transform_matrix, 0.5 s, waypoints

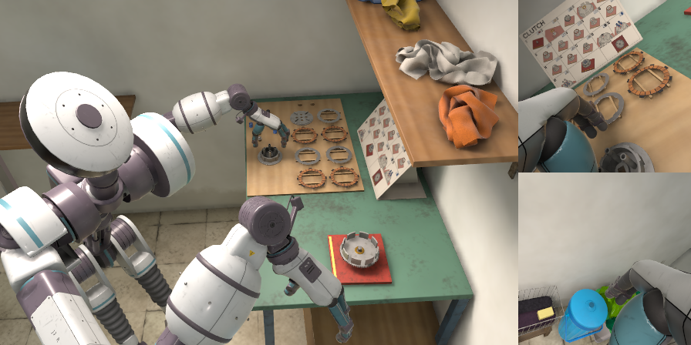R 687 100 458, 0 1 -100, 100 0 0, 119, tips 21 -14 152, 30 130 154, 6 130 155. L -25 768 89, -1 0 -100, -73 -69 1, 94, tips 22 -1 153, 33 -115 155, 9 -115 155. Base. Camera 959 -336 1351, -50 52 -69, 75 66 -4
right matrix: -0.002 1.000 0.000 0.687 1.000 0.002 0.005 0.100 0.005 0.000 -1.000 0.458; gripper: 0.119; thumb: 0.021 -0.014 0.152; index: 0.030 0.130 0.154; middle: 0.006 0.130 0.155
left matrix: 0.689 -0.725 -0.012 -0.025 -0.725 -0.689 -0.003 0.768 -0.006 0.010 -1.000 0.089; gripper: 0.094; thumb: 0.022 -0.001 0.153; index: 0.033 -0.115 0.155; middle: 0.009 -0.115 0.155
base: 0.000 0.000 0.000

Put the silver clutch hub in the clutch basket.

left matrix: 0.688 -0.726 -0.010 -0.027 -0.726 -0.688 0.005 0.767 -0.010 0.004 -1.000 0.040; index: 0.034 -0.116 0.155
